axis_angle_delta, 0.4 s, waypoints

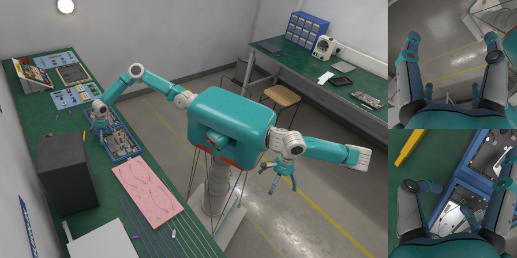R 316 -699 32, 10 -9 -99, -76 63 -13, 46, tips 0 -30 113, 95 0 110, 0 29 112, -93 0 112. L 271 341 339, 0 0 -100, 0 -100 0, 126, tips 0 73 123, 73 0 123, 0 -73 123, -73 0 123. Base. Camera 1031 364 1181, -65 -37 -67, -55 84 7

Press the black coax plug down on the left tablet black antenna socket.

right position: 0.2 -0.3 0.1; rotation: -0.64 -0.76 -0.10 1.8; gripper: 5.0; thumb: 0.0 -0.2 0.0; index: 0.1 0.0 -0.1; middle: 0.0 0.3 0.0; ring: -0.4 0.0 -0.3
left position: 0.0 0.0 0.0
base: 0.0 0.0 0.0
